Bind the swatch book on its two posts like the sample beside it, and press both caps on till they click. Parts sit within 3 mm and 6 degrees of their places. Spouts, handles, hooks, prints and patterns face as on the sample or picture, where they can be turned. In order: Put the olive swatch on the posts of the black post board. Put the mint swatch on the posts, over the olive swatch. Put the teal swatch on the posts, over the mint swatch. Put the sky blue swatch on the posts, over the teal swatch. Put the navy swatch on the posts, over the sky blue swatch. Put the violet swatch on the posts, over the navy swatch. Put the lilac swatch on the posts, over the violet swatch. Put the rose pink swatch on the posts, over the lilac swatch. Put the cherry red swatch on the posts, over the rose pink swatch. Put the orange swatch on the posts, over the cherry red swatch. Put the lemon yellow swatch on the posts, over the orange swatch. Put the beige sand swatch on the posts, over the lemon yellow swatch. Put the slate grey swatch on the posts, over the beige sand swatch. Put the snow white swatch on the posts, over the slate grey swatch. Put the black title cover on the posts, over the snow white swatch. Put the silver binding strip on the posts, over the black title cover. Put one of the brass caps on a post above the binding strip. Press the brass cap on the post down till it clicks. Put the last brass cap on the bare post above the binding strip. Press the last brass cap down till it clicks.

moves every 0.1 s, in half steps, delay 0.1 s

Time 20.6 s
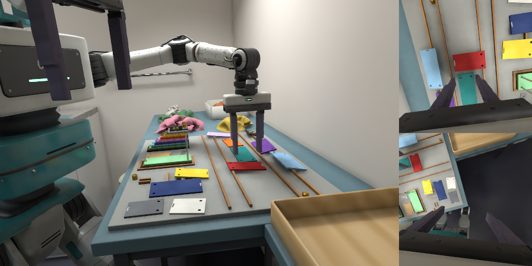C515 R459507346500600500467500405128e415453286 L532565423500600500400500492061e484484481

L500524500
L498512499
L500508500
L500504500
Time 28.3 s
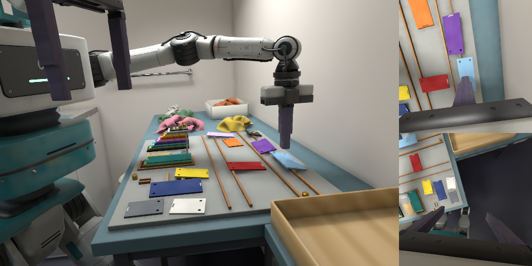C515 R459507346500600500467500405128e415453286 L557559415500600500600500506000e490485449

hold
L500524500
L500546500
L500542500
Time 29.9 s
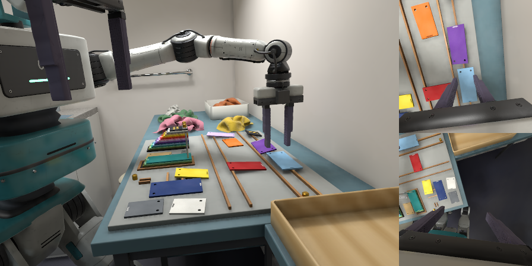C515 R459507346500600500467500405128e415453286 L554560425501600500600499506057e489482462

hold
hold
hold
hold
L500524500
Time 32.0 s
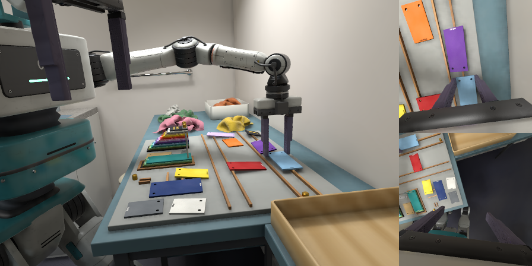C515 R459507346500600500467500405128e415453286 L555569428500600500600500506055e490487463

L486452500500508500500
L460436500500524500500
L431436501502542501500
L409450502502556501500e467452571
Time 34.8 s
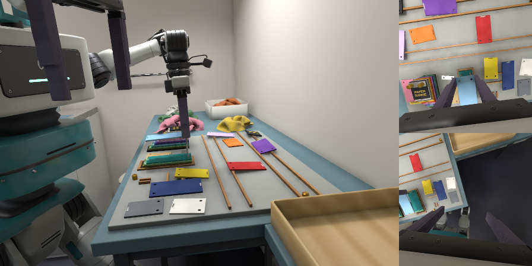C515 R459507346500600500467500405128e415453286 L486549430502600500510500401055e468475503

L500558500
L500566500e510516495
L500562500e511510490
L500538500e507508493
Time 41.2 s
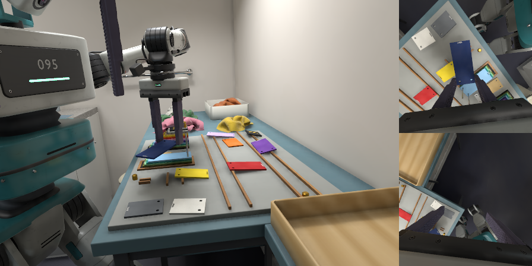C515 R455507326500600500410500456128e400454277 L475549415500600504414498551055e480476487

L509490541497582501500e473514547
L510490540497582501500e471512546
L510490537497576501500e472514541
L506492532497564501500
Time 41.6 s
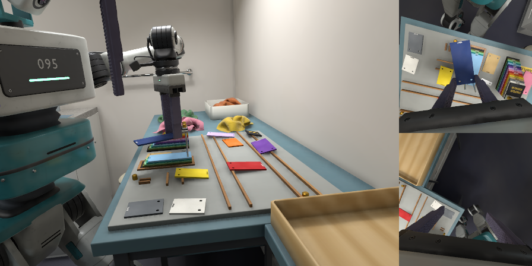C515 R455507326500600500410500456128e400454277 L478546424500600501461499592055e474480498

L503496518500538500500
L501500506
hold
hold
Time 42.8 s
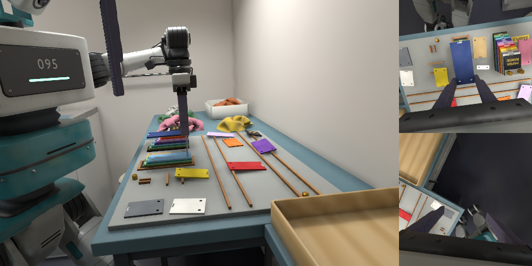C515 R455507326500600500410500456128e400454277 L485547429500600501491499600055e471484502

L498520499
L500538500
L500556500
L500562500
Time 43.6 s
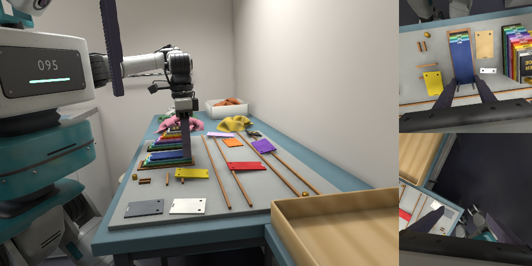C515 R455508326500600500410500456128e400455277 L486564429500600501491499600055e472489502

hold
hold
hold
hold
L504476500500500500540
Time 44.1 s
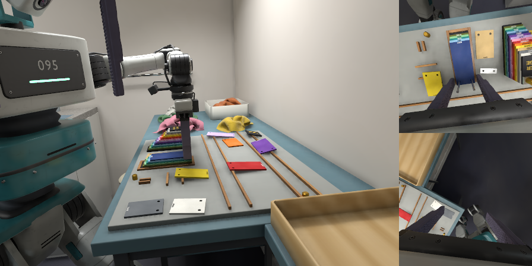C515 R455507326500600500410500456128e400455277 L485564430500600501491499600068e472489502

L514452504500500500540
L542450512498502499539
L573460523499502497500
L594482531500502496500
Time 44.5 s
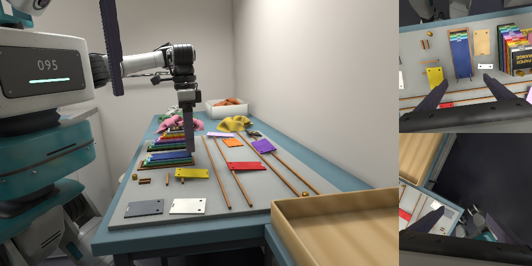C515 R455507326500600500410500456128e400455277 L490556431500600501492499600108e471487503

L603504532500504496500
L606514534502504494500e509498489
L608514535500502493500
L606514534500502493500
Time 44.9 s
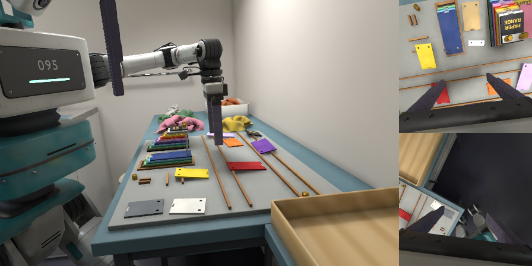C515 R455507326500600500410500456128e400455277 L509555437502600500494500600128e472487502

L606516534500502493500
L606516531501504491500
L599514530
L581512525502502494500
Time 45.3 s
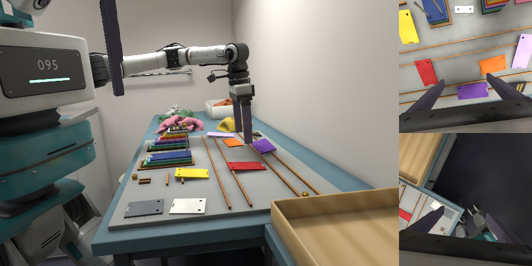C515 R455507326500600500410500456128e400455277 L535558446507600500496500600128e476489497

L558508517
L530504509
hold
hold
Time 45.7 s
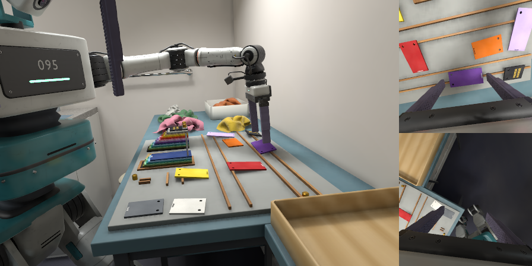C515 R455507326500600500410500456128e400455277 L548560450509600500497500600128e480490491

L500500500
hold
hold
L500524500501500498500
L500544500
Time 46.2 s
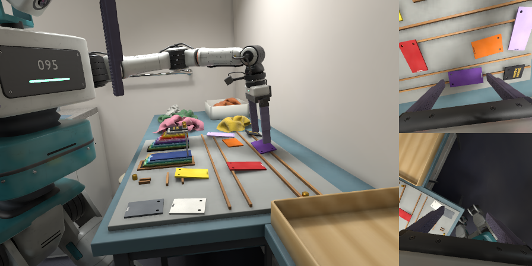C515 R455507326500600500410500456128e400455277 L548560450510600501497500600128e480490491

L500540500
L500526500
L500514500
L500508500
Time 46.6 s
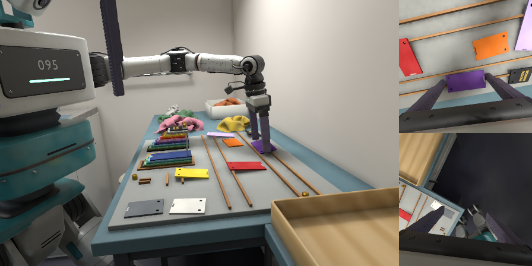C515 R455507326500600500410500456128e400455277 L549568450510599501497499600128e480493491

hold
hold
L500500500500500500483
hold
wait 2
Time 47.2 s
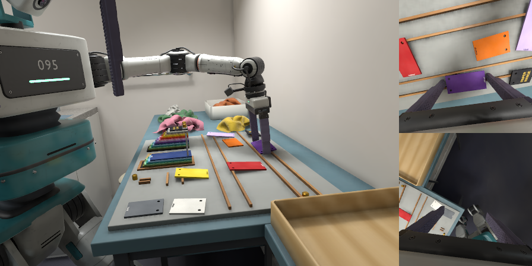C515 R455507326500600500410500456128e400455277 L548569450510599501497499600128e480493491

hold
L500502500
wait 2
L496474500500498500500
L489446498500494500500
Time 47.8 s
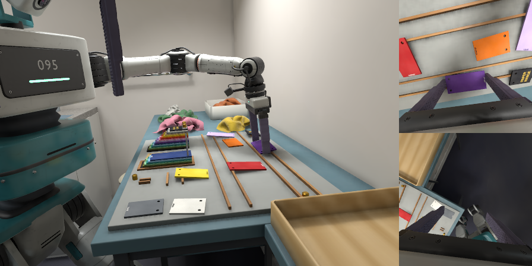C515 R455507326500600500410500456128e400455277 L548569450510599501497499600119e480493491

L470422495497478501500e482466522
L443416492492460502500
L415436489488440504500
L393464486487426509500
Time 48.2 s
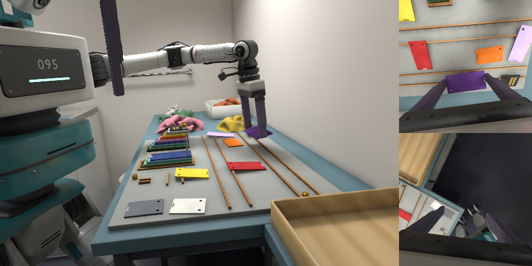C515 R455507326500600500410500456128e400454277 L541554449511599500480502598119e476487496

L383480483486420510500
L380488483486416510500
L380492483485416512500
L380492483487416513500
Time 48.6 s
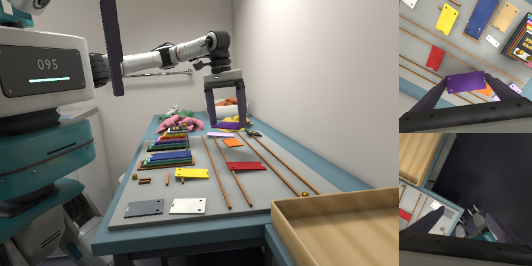C515 R455507326500600500410500456128e400454277 L517548445507600495427508568119e466487508

L382492484489418514500e459506531
L389494484490422515500e460502529
L410494486491438514500
L435496490494456510500
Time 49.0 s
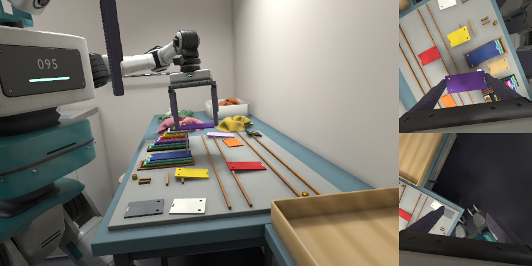C515 R455507326500600500410500456128e400454277 L491546442504599490401505512119e456489516

L465498495497476505500
hold
L500500500501500503500
hold
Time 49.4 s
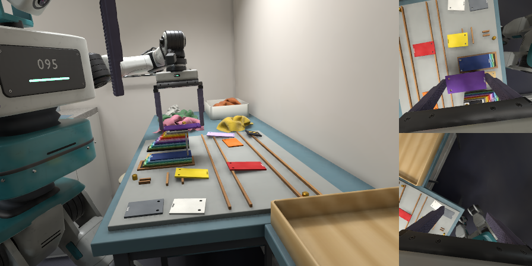C515 R455507326500600500410500456128e400454277 L482545441502599488400501491119e453490518

hold
hold
hold
L490502482
L479504466
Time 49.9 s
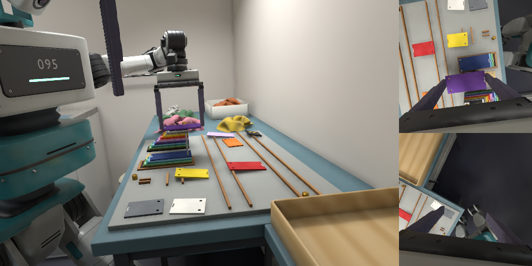C515 R455507326500600500410500456128e400454277 L483545441501599488400500491119e454490517

L473504457
L471502456
L473502457
L475504461498500499500
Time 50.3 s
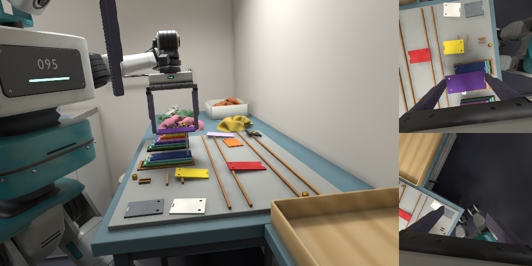C515 R455507326500600500410500456128e400454277 L477546432501599488400500491119e460487513

L484506476
L495508492
L499514502
L501520503
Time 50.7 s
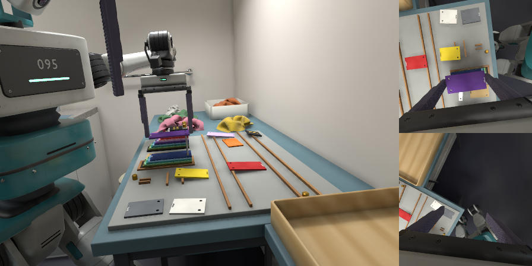C515 R455507326500600500410500456128e400454277 L474548426502599488400501491119e464485509

L502534501
L500550500
L500558500
L500554500e502512501
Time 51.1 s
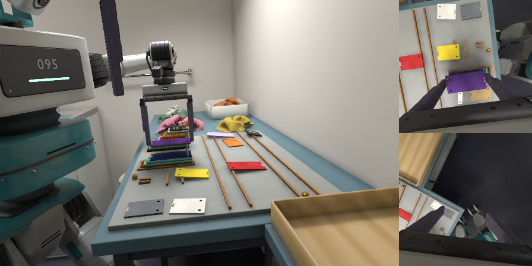C515 R455507326500600500410500456128e400454277 L474555427501599488400500491119e464488510

L500534500e501502498
L500512500500500500510
hold
hold
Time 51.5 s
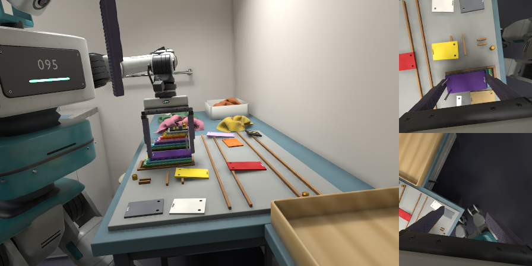C515 R455507326500600500410500456128e400455277 L474563427501599488400500491119e465490509

hold
hold
hold
hold
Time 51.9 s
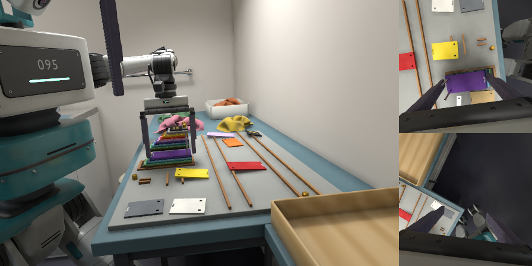C515 R455507326500600500410500456128e400454277 L474563427501599488400500491128e465490509

hold
L501476498
L501446498500500500460
L502418501500500500460
L503404507500498500460
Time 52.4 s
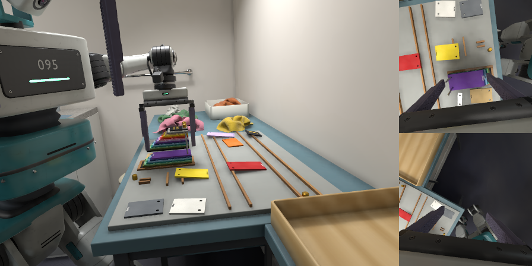C515 R455507326500600500410500456128e400454277 L474555427501599488400500491128e464488509

L514424535502482501500
L529454566504464505461
L542482591503454507500
L547502601503448507500
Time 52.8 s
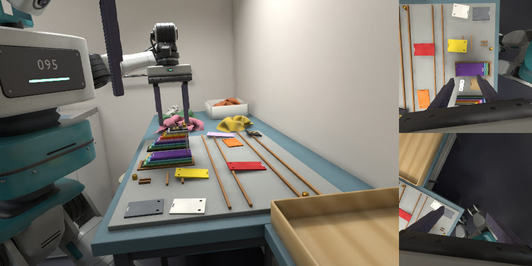C515 R455507326500600500410500456128e400455277 L479540437502599489404499473068e459487514

L548510604506444506500
L550508605506444506500
L550508605506444506500
L550510605507442504500
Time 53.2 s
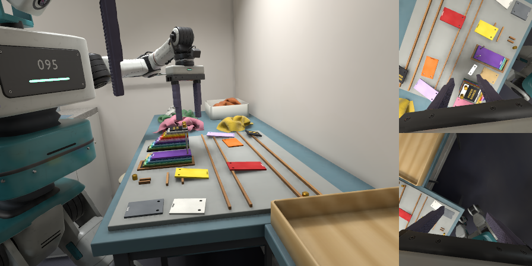C515 R455507326500600500410500456128e400455277 L489542460500600491424495436068e446494522

L550508605508442503500
L550508605506444502500
L550508605506444502500
L547514601506446502500
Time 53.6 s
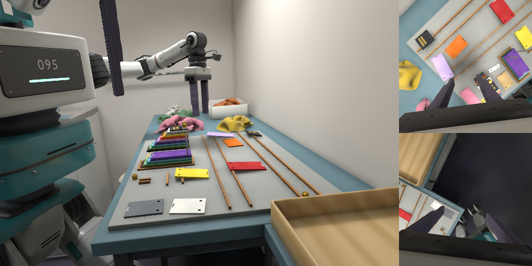C515 R455507326500600500410500456128e400455277 L500543483500600495458495409068e439497525

L538542578506458502500
L526568549504474500500
L514570523504488498500
Re500498500 L505556508e492510502
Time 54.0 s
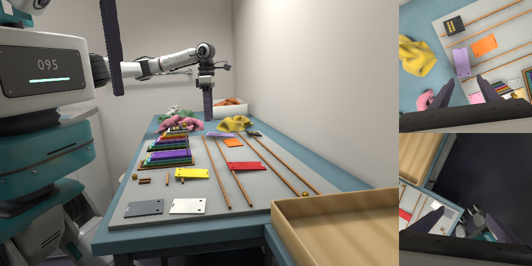C515 R455507326500600500410500456128e400455277 L507554498499600497485497401068e438497525

L500532500
hold
hold
L500500500500500500500
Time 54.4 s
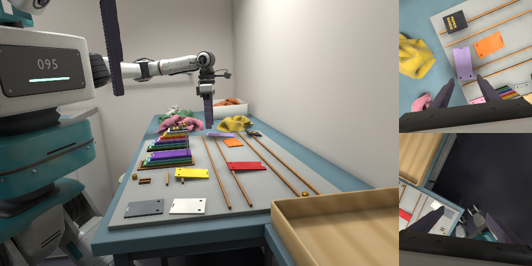C515 R455507326500600500410500456128e400454277 L507560498500600498485498401068e437499525

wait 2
L501522498
L498542499
L498538499
L500522500
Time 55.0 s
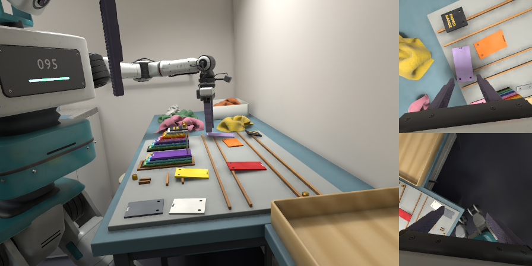C515 R455507326500600500410500456128e400454277 L507564498500600498485498401068e436499525

L500512500
L500508500
hold
hold
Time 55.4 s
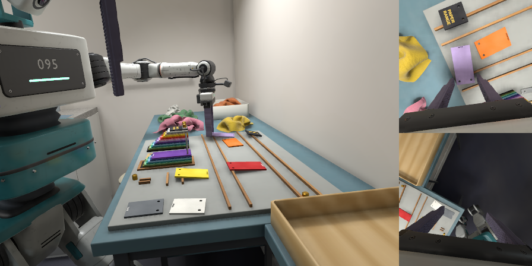C515 R455507326500600500410500456128e400454277 L507568498500600498485498401068e436499525

L500500500500498500478
hold
hold
hold
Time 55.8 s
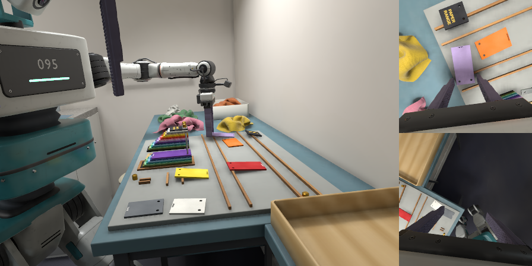C515 R455507326500600500410500456128e400454277 L507568498500600498486498401068e436499525

hold
hold
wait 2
L500476500499502502500
L499446497499504502500
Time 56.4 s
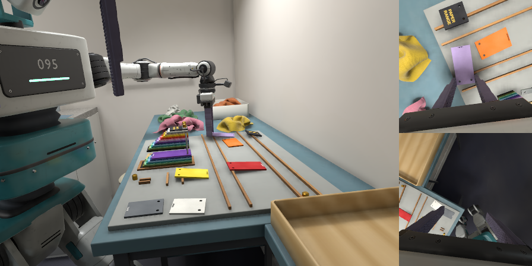C515 R455507326500600500410500456128e400454277 L507568498500600498486498401055e436499526

L495420485500518500500
L488408471500536500500
L481422455500556500500
L475444442499572502500
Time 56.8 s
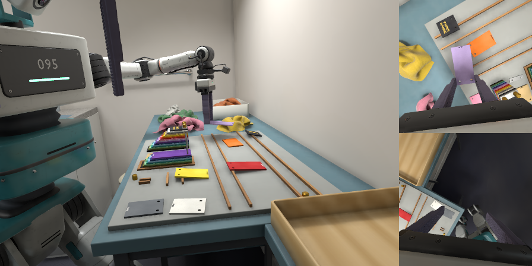C515 R455507326500600500410500456128e400454277 L505552494500600498471498404055e437498525

L474470436501580503500
L473486433499582502500
L473498433496582502500
L473502433496582502500
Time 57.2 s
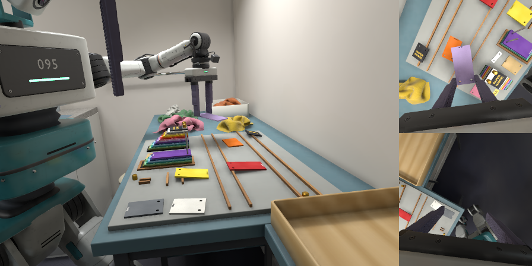C515 R455507326500600500410500456128e400454277 L501544483498600499428498431055e442496524

L473502433496580502500
L475502435497580501500
L475502435496582502500e530484483
L473502433496582502500e531480482
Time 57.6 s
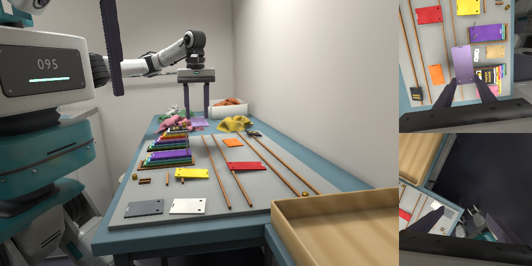C515 R455507326500600500410500456128e400454277 L494544466496600499400496495055e448494521

L473502433494580501500e532478480
L475502435494580501500e536484478
L474502436493582503500e539484472
L472504435493582503500e541484469
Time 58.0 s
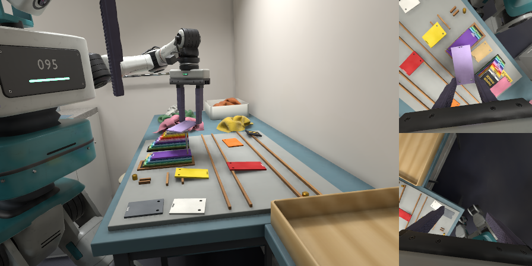C515 R455507326500600500410500456128e400454277 L488545451494600499417496556055e455489516

L473502433494580501500e543484466
L475502435494578501500e543484461
L479500444493570503500e536486466
L483500456494554501500e527488472
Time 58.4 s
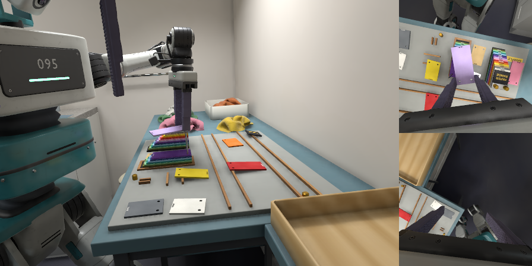C515 R455508326500600500410500456128e400454277 L482545436492600500466498594055e465485508

L489502476497530501500
hold
L500500500
hold
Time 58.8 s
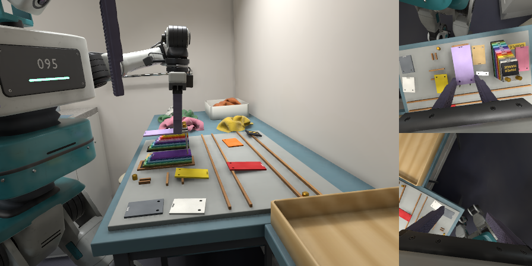C515 R455507326500600500410500456128e400454277 L480546430491600500492500600055e469484504

hold
L523504498497500501500
L542508493
L531510496
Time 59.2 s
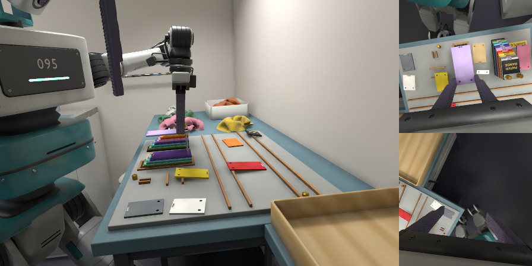C515 R455507326500600500410500456128e400454277 L483546430491600498491501600055e469484504

L510510499
L500512500
L498520499
L500534500
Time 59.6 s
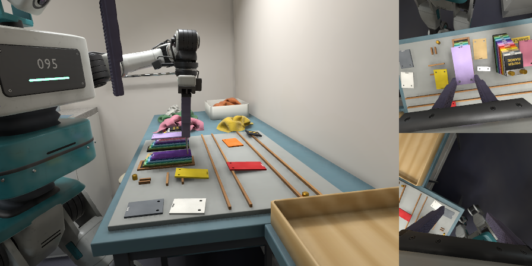C515 R455507326500600500410500456128e400454277 L485549430491600498491501600055e471485503

L500546500
L500552500
L500548500
L500530500
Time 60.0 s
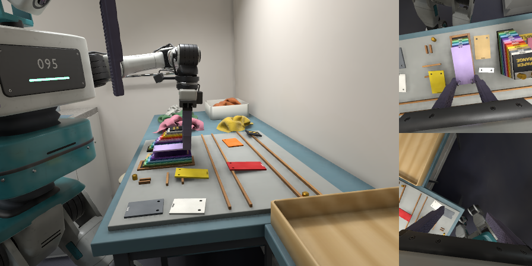C515 R455507326500600500410500456128e400454277 L486559430491600498491501600055e471488503

L500514500498500499513
hold
hold
hold
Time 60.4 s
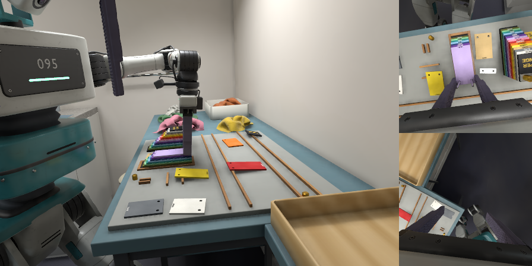C515 R455507326500600500410500456128e400454277 L486562430491600498492502600058e471490503

hold
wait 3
L500472500e498486499
L500442500e498474496
L501414503e494466498
